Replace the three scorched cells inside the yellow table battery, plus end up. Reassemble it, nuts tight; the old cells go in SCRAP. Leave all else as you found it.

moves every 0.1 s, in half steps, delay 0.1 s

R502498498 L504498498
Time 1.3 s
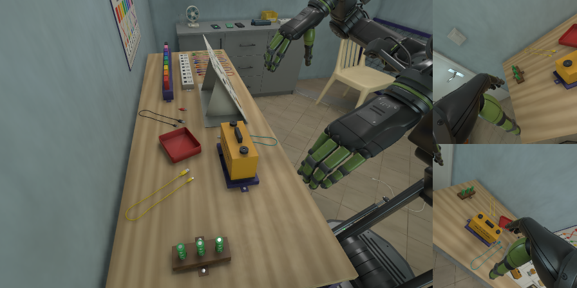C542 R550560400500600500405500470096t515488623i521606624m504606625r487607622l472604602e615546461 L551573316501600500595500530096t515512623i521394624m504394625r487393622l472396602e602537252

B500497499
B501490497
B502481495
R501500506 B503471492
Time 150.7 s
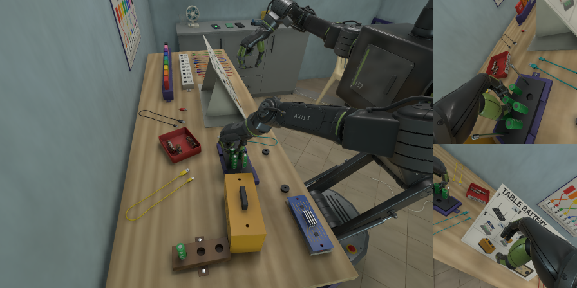C542 R533586466500600500402500482036t515521624i523572625m507572625r490540566l479539559e600559532 L512625380498600502588503454009t515465624i524440625m506441625r490457556l478459551e573549307

Li498512495
hold
Lt501488496i498508497m500504498
Lt500497500i499502500m500501500
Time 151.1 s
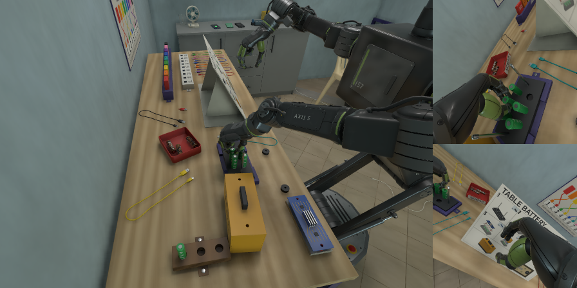C542 R533586466500600500402500482036t515521624i523572625m507572625r490540566l479539559e600559532 L512625380498600502589503454010t515466624i524440625m506441625r490457556l478459551e573550307

Lt500501500i500498500m500498500
Lt500503500i500496500m500496500
Lt500503500m500496500
Lt500502500
Li500499500m500498500r500502502l500501501
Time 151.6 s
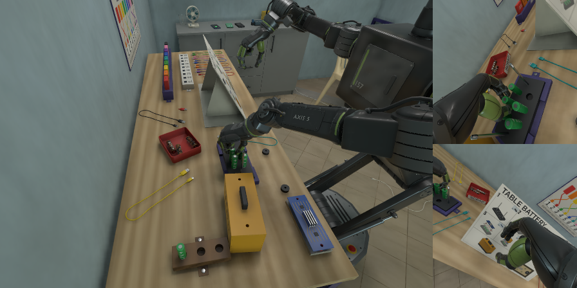C542 R533586466500600500402500482036t515521624i523572625m507572625r490540566l479540559e600559532 L512625380498600502588503454017t515469624i524436625m506437625r490457556l478459551e573550307

Lt500502500r500501504l500501503
Lr500502507l501503504
Ll501501505
L502492498r500500504
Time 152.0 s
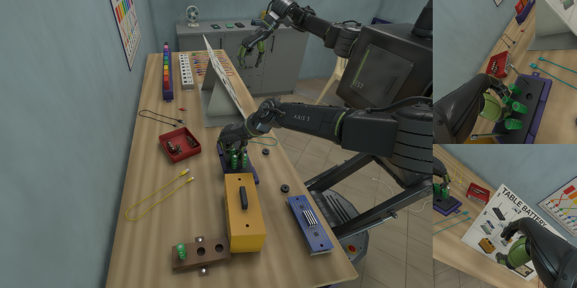C542 R533586466500600500402500482036t515521624i523572625m507572625r490540566l479539559e600559532 L512625380498600502588503453020t515471624i524436625m506435625r490459562l479461555e573550307

L502478498r500500502l500500502
L502458496r500500502l500500502
L499432490500496500500r500500502e512460495
L494418474500486500500r500500502l501500502e519450490
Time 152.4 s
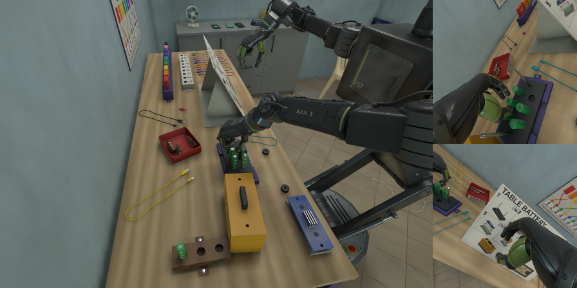C542 R533586466500600500402500482036t515521624i523572625m507572625r490540566l479539559e600559532 L511617379498600502589503455020t515471624i524436625m506435625r490459565l478461558e575545306

L479418446500470500500r500501501e525454484
L466432415500456498500e526466480
L456450394500446498500e522474482
L453470386500442498500e515486487
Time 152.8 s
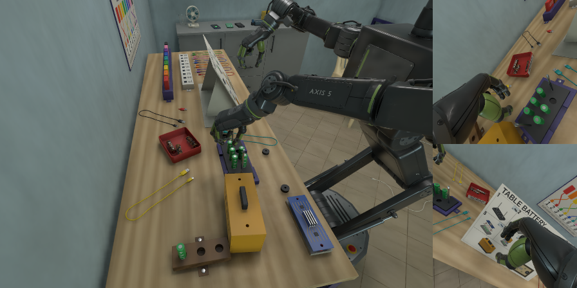C542 R533586466500600500402500482036t515521624i523572625m507572625r490540566l479539559e600559532 L506603366498600502597502477020t515471624i524436625m506435625r490460566l479461559e579538303

L451482386500440498500e507494493
L452492388500440498500e498500502
L451500386500438498500e493506507
L451506386498440500500e485512513
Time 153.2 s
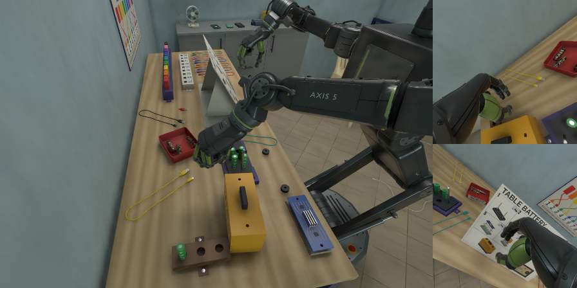C542 R533586466500600500402500482036t515521624i523572625m507572625r490540566l479539559e600559532 L495600341499600502598501522020t515471624i524436625m506435625r490460566l479461559e581536301

L453514386498440498500e478518522
L453520386498440498500e470528529
L452528388500440500500e461540540
L456538396500444500500
